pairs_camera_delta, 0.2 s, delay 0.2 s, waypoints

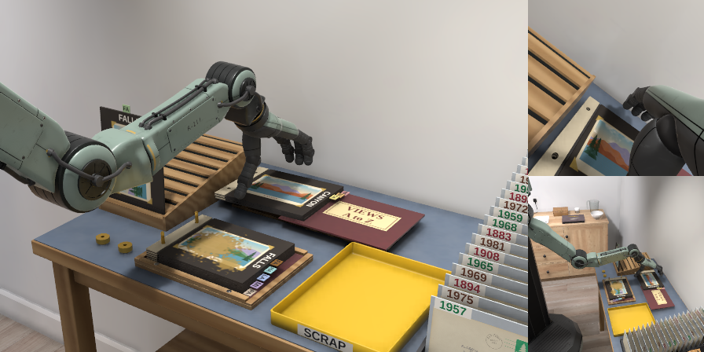R 8 5 1493, 4 90 43, 57 -37 73, 115, tips 19 -34 135, 27 146 135, 5 146 136, -16 146 132. Base. Camera 666, -2 -91 -41

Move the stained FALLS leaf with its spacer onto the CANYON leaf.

position x=-8 y=+7 z=-25 rotation rx=-0.3 ry=-0.6 rz=+0.8 thumb thumb_x=+0 thumb_y=+0 thumb_z=+0 index index_x=+0 index_y=+1 index_z=+0 middle middle_x=+0 middle_y=+0 middle_z=+0 ring ring_x=+0 ring_y=+0 ring_z=+0 | base forward=+0 left=+0 turn_left=+0.0
